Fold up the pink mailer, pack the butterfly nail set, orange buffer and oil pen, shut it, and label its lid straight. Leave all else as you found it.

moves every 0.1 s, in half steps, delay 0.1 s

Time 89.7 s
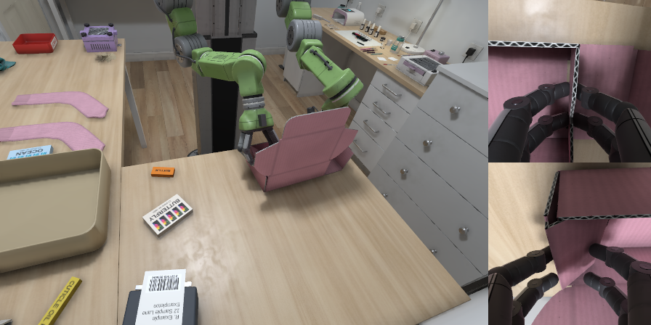C546 R520624374522582447593500537034t518480646i518530648m482524646r482478646e459587464 L566635395500600506593498538000t518507646i518495645m482494640r482508641e553568467

R498498508467500487500 L499508505499500503500
R497498507472500489500 L499508505499500503500
R499498505479500492500
hold
R501500502496500498500
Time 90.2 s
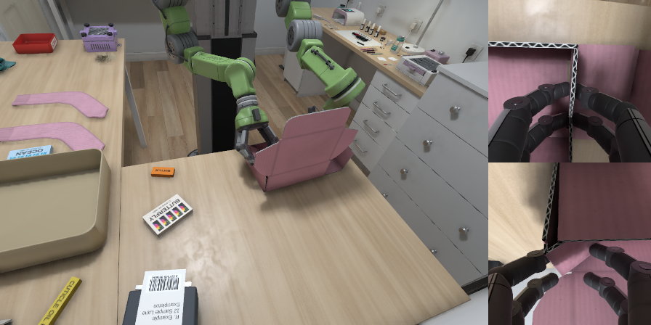C546 R520623375528565429593500538035t518480646i518530648m482524646r482478646e450589475 L566635395498600504593500538000t518507646i518495646m482494641r482508641e553568467

hold
hold
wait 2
R498502501
hold
hold
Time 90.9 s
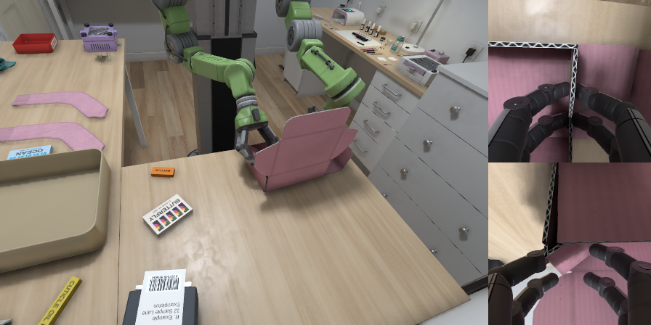C546 R520624375529564429593500538035t518480646i518530648m482524646r482478646e449589476 L566635395498600504593500538000t518507646i518495646m482494641r482508641e553568467

Rt501499500i500493498r500504500
Rt502498501i500489497r500512496
Ri500487497r500513496
Ri500487497r500512495
Rt500501500i500488497r500512494
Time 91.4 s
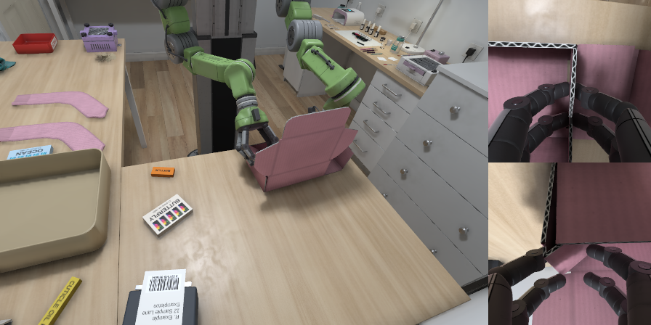C546 R520624375529564429593500538032t519478647i518526647m482524646r482489643e449589476 L566635395498600504593500538000t518507646i518495646m482494641r482508641e553568467

Rt499501500i500488497r500511495 L498508504
Rr500510496
Rt498502499r500508497
Rt498503499i500490498
Rt499503498i500491498
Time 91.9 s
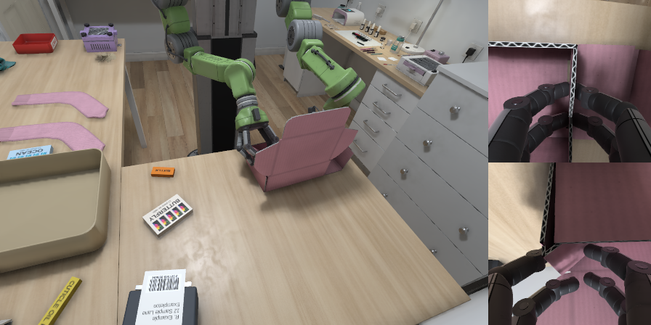C546 R520623375529564429593499538029t518478647i518524646m482524646r482504637e449589476 L566635395498600504593500538000t518507646i518495646m482494641r482508641e553568467

Rt500503498i500492498
Rt501503499i500493499
Rt502503500i500494499
R495506499
R493510497
R493514497
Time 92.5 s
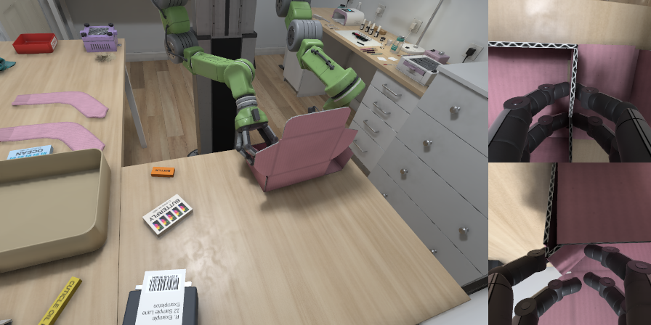C546 R520624375529564429593499538028t519481646i518524647m482524646r482505636e449589476 L566635395498600504593500538000t518507646i518495646m482494641r482508641e553568467

R496516498t499497501i500501500
R497518499t499497501i500502500
R498516501i500503500
R498514501i500502499
Rr500498502
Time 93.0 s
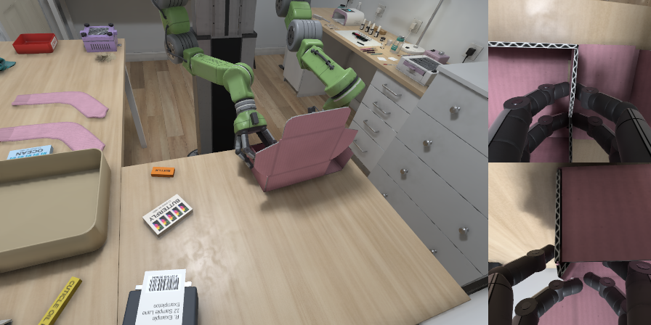C546 R519626374529564429593500538031t518479647i518526647m482524646r482507635e449589476 L566635395498600504593500538000t518507646i518495646m482494641r482508641e553568467

Ri500499500r500496504
Ri500496500r500495504
Rt500511500i500493501r500494505
Rt500512500i500488497r500494505
Rt500511499i500488496r500494505
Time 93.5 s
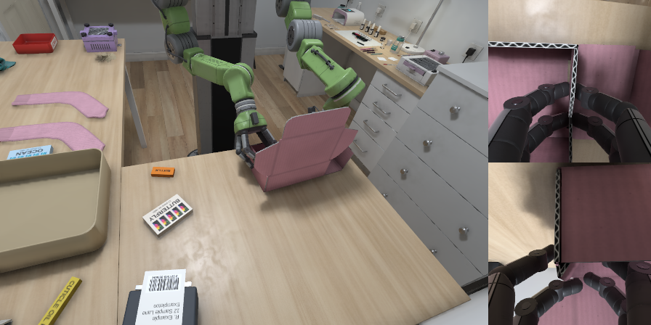C546 R519626375529563429593500538025t518484647i518524647m482524646r482506635e449590476 L566635395498600504593500538000t518507646i518495646m482494641r482508641e553568467

Rt500508499r500493505
Rt500512497
Rt501516495r500492505
Rt501518493r500491505
Rt501520491r500489506
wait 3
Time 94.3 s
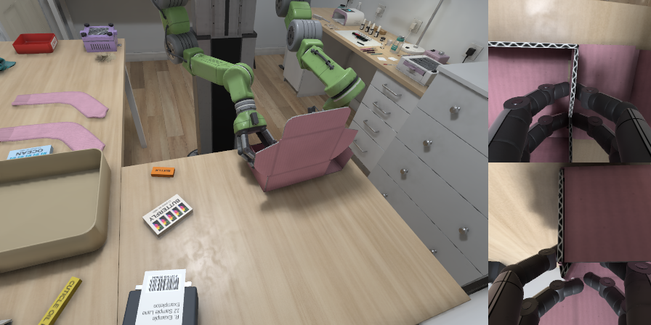C546 R519626374529564428593501538016t519490648i518522645m482524646r482508635e449590476 L566635394499600504593500538000t518507646i518495646m482494641r482508641e553568467

R502518503
R502522503
R502528503t500502498r500498501
R500536504t499504497r500496503
R500542504t499506496r500494505
R499548505t499510495
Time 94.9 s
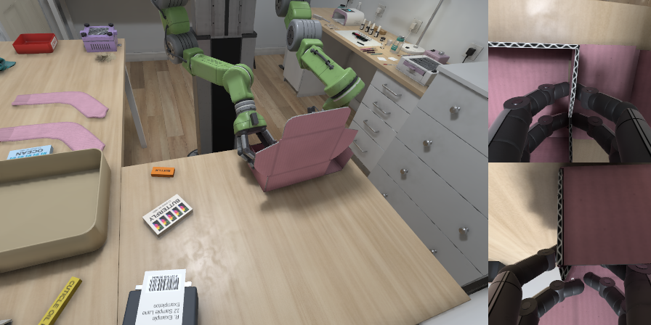C546 R519627374529563428593500538016t519489647i518520645m482524646r482508633e449590476 L566635394499600504593500538000t518507646i518495646m482494641r482508641e553568467

R499552505t500513495r500492506
R499556505t500516494r500491506
R499556505t501516495r500489507
hold
Rt501502500r500496505
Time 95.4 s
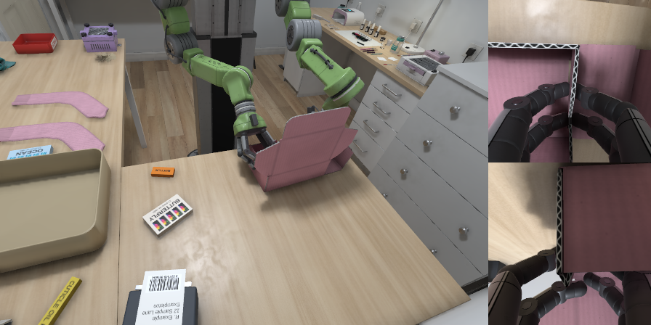C546 R519627374530562427593500538012t518490647i518518644m482524646r482511630e449590476 L566635395499600504593500538000t518507646i518495646m482494641r482508641e553568467

Rt501503499r500495505
Rt500497499r500493506
Rt500493497i500496499r500490507
R496548509t500493497i500498499
Rt500492497
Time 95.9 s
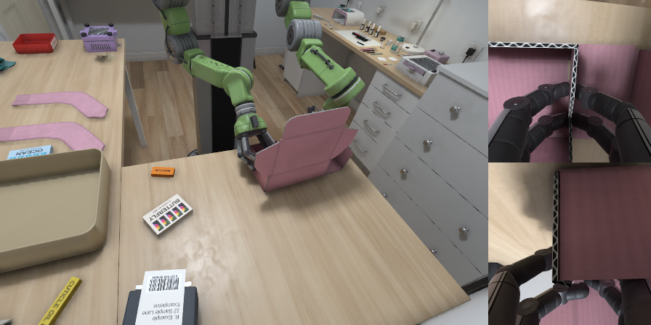C546 R520628374530562427593499538012t518485647i518514643m482524646r482512627e450590476 L566635395498600504593500538000t518507646i518495646m482494641r482508641e553568467

Rt500488500r500490507
Rt500492502r500491507
Rt500496502r500492506
Rr500494505
Rt500501501r500496505
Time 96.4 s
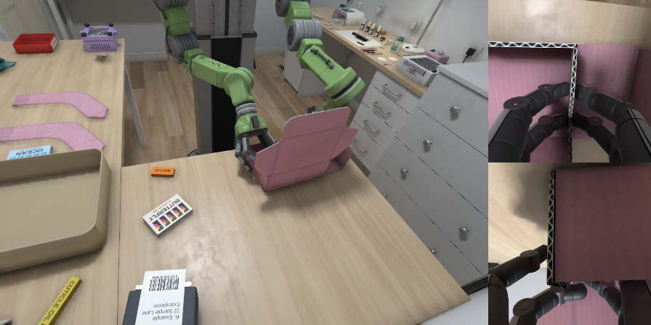C546 R520628374530562427593499538023t518473647i518512642m482524646r482510625e450590475 L566635395498600504593500538000t518507646i518495646m482494641r482508641e553568467

Rr500498504
Rr500500503
Rr500501502
Rr500502502
R493544511i500499500r500502502
R493540511i500496498
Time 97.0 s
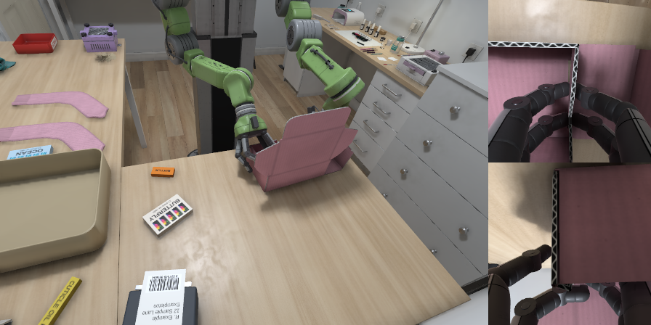C546 R520629373530562428593499537023t518473647i518513642m482524646r482512623e450590475 L566635395499600504593500538000t518507646i518495646m482494641r482508641e553568467

R493536511i500494498
R493530511i500493497r500499503
R493526511r500498504
R493524511r500497505
R492522510r500496505
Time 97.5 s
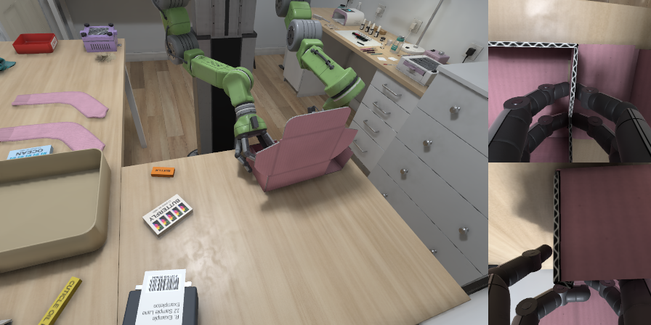C546 R520628373530563428593499537023t518473647i518512642m482524646r482513624e450590475 L566635395498600505593500538000t518507646i518495646m482494641r482508641e553568467

hold
hold
hold
R494520509501498509500
R494518509498498515500
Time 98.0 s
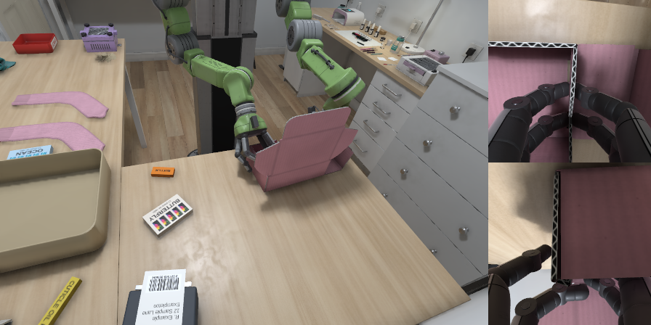C546 R520628373530563428593499538022t518473647i518511642m482524646r482512625e450590475 L566635395498600504593500538000t518507646i518495646m482494641r482508641e553568467

R494516509494500520500
R492514507493500523500
R491514505493500523500
R490514503495500522500r500499503
R490514503497500514500r500501503
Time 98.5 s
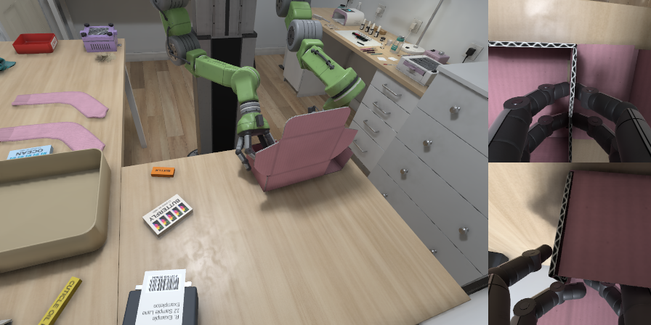C546 R519628374520563425591516537024t518473647i518513642m482524646r482509628e451590474 L566635395498600504593500538000t518507646i518495646m482494641r482508641e553568467

Rr500502502
hold
R492516502r500502502
Rr500501502
R492512502
R492508502
R492506502
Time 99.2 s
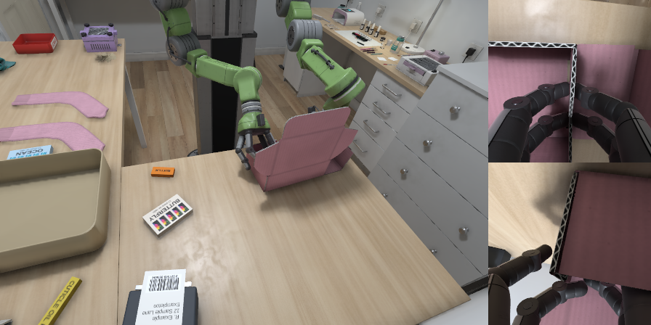C546 R519628374518562424591520537025t518473647i518515643m482524646r482511630e451590474 L566635395498600504593500538000t518507646i518495646m482494641r482508641e553568467

R492502502
R494502501r500492506
Rr500489507
hold
Rr500489507
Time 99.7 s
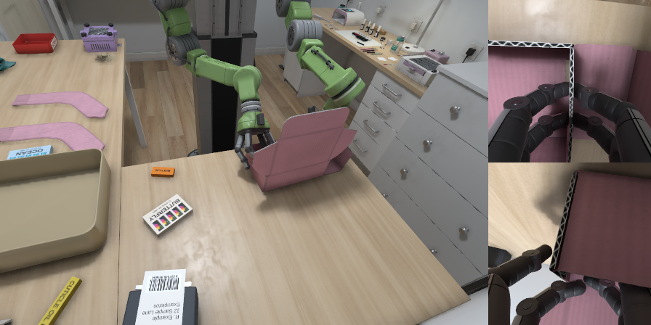C546 R519628374517563424591520537022t518473647i518511642m482524646r482509632e451590474 L566635395498600504593500538000t518507646i518494646m482494641r482508641e553568467

Rr500489507
hold
hold
R495510499
R495514499
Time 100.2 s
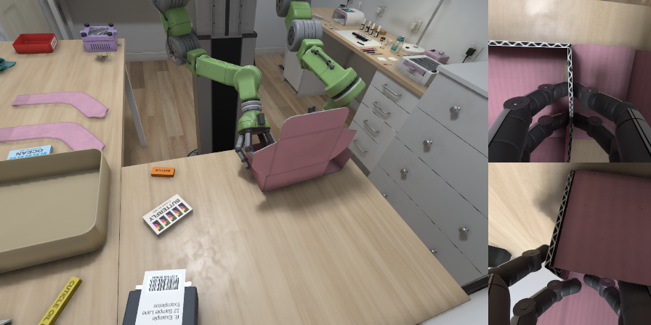C546 R519627374517562424590520537021t518473647i518510641m482524646r482505635e451590474 L566635395498600504593500538000t518507646i518494646m482494641r482508641e553568467

R495522499r500501502
R493528500r500502502
R493534500r500504501
R493542500
R494548501r500501502
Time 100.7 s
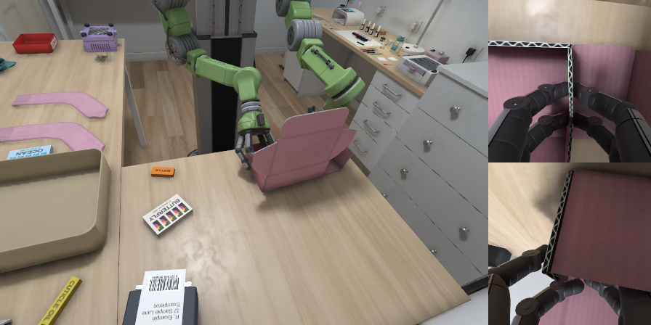C546 R519628374518561423591520537020t518473647i518509640m482524646r482509634e451590474 L566635395498600504593500538000t518507646i518494646m482494641r482508641e553568467

R492550502r500497504
R489550502
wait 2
R489552502
R489556502
R489558502
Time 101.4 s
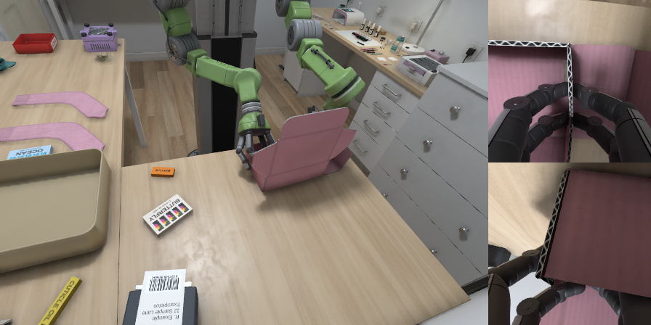C546 R520628374518560422591520537018t518473647i518507640m482524646r482509634e451590473 L566635395498600504593500538000t518507646i518494646m482494641r482508641e553568467

R488560500
hold
R487560501r500495504
Rr500492505
Rr500491506
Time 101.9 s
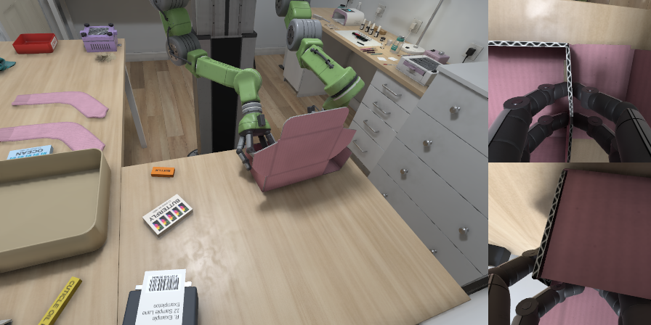C546 R520628374518560422591520537017t518473647i518507639m482524646r482508634e451590473 L566635395498600504593500538000t518507646i518494646m482494641r482508641e553568467

Rr500491506
R487552501r500492505
R486544499r500494505
R484536500
R486526499
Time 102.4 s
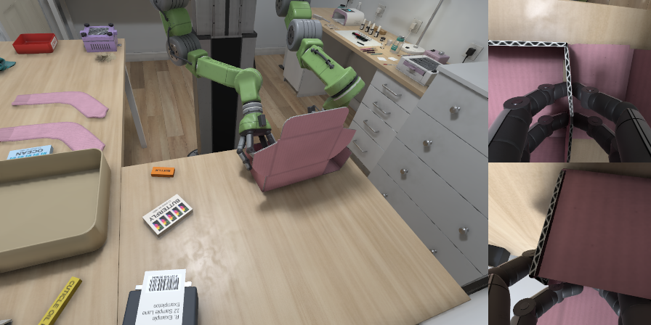C546 R520628374518561423591521537017t518473647i518506639m482524646r482507633e451590473 L566635395498600504593500538000t518507646i518494646m482494641r482508641e553568467

R487516501
R488508500r500497504
R488504500r500496504
R491500501i500497499r500494505
Rr500491506
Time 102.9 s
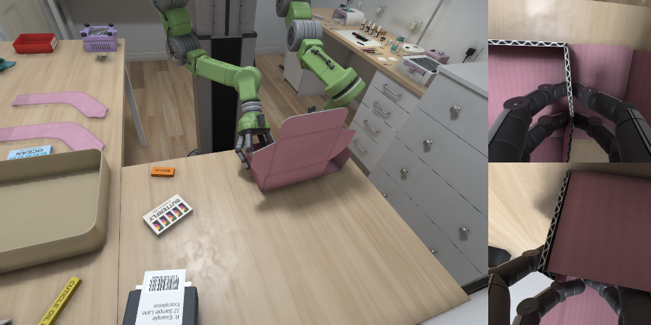C546 R519628374517563424590521537019t518473647i518508640m482524646r482509634e451590474 L566635395498600504593500538000t518507646i518494646m482494641r482508641e553568467

Rr500489507
Rr500489506
hold
R495504499
hold
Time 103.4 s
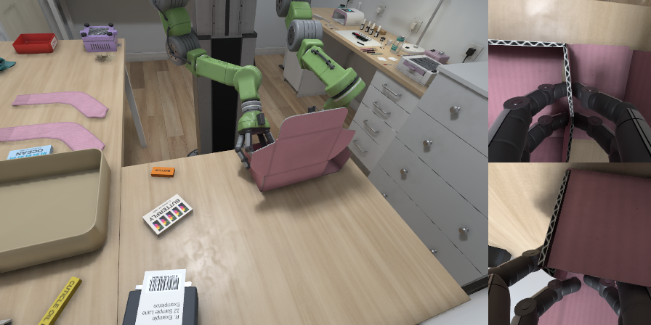C546 R519627375517563424590521537019t518473647i518508641m482524646r482505637e451590474 L566635395498600504593500538000t518507646i518494646m482494641r482508641e553568467

Rt500509499i500493499r500501498
Rt500517497i500489494r500502497
Rt500517497r500503497
Rt500517496
Rt500517494r500500501
